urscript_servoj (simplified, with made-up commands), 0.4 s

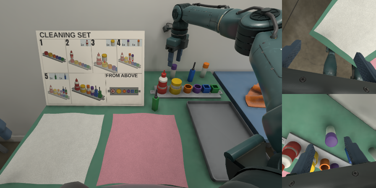R joints 105 42 -116 46 108 -87 -20, 585 -441 106, -1 -1 -100, 35 -94 1, 61. L joints 108 57 -92 118 -75 97 -119, 387 229 164, 0 0 -100, 0 -100 0, 110. Torso joints 300. Base. Head -25 42. Camera 105 -35 435, 67 -31 -67, -42 -91 0
right: servoj([1.8241, 0.7305, -2.0258, 0.7971, 1.8897, -1.5180, -0.3477])
right: rq_move(113)
left: servoj([1.8809, 1.0035, -1.6049, 2.0535, -1.3172, 1.6931, -2.0772])
left: rq_move(0)
set_torso([0.300])
set_base([0.000, 0.000, 0.0000])
set_head([-0.4369, 0.7328])

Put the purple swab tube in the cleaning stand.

right: servoj([1.8168, 0.7262, -2.0234, 0.7867, 1.8897, -1.5158, -0.3529])
set_base([0.000, 0.000, 0.0005])
